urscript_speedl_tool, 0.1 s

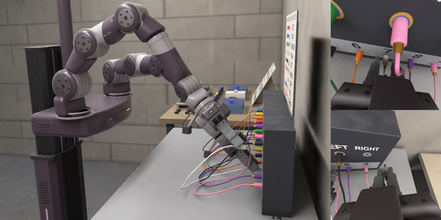R 195 309 950, 60 65 -47, -23 -42 -88, 12. L 279 438 1102, 68 71 -18, -26 0 -97, 29. Base. Camera 510, -1 21 98, 100 3 0

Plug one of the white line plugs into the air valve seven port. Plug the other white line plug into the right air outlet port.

speedl(in_tool([0.001, -0.001, 0.004, 0.00, 0.00, 0.00]), a=5) # right
rq_move(255) # right
speedl(in_tool([-0.006, -0.003, -0.014, 0.00, 0.00, 0.00]), a=5) # left
rq_move(175) # left
set_base([0.000, 0.000, 0.00])
